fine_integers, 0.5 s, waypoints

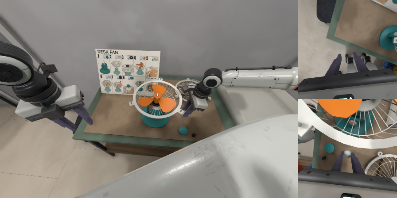R 350 -337 75, 5 11 -99, 91 -41 0, 30. L 387 156 221, 0 0 -100, 7 -100 0, 49. Base. Head -21 51. Camera 141 -27 581, 58 -22 -78, -36 -93 0
35012,-33659,7489,-25772,-16723,-1608,3044,38724,15593,22062,31396,1124,25,4860,0,0,0,-3673,8947

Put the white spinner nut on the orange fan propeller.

35012,-33659,20489,-20311,-22701,-1148,0,38715,15602,22093,31273,1127,75,4860,77,3,2,-3673,8907
